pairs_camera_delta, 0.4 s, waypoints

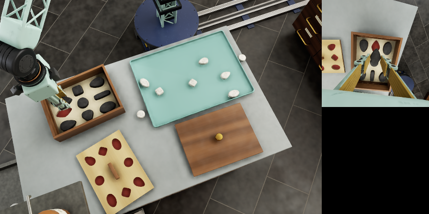R -387 -28 1035, 4 31 95, -42 -86 30, 43. Camera 1083, -2 -33 -94

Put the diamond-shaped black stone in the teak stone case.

position x=-25 y=+15 z=+0 rotation rx=-1.3 ry=-1.5 rz=-0.5 grip=-6
